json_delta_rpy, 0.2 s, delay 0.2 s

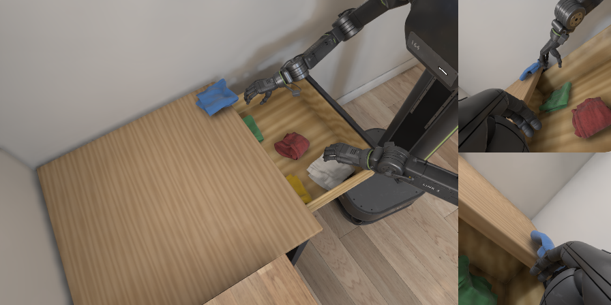R 561 -281 810, 46 -7 -88, 87 -13 47, 52, tips 13 7 105, 18 71 106, 4 72 105, -11 72 103, -24 74 92. L 434 77 852, 20 -29 -94, -54 77 -35, 30, tips 13 -18 105, 17 -61 105, 3 -61 105, -11 -61 102, -23 -63 92. Base. Camera 873 429 1802, -11 -48 -87, -92 38 -9

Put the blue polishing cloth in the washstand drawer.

{"right": {"position": {"x": 4.2, "y": -19.3, "z": 11.4}, "rotation": {"roll": -0.4, "pitch": -2.6, "yaw": -0.1}, "grip": 0.70, "thumb": {"thumb_x": 0.0, "thumb_y": -1.4, "thumb_z": 0.0}, "middle": {"middle_x": 0.0, "middle_y": 1.3, "middle_z": 0.5}, "little": {"little_x": 0.9, "little_y": 1.2, "little_z": -0.1}}, "left": {"grip": 0.38}}
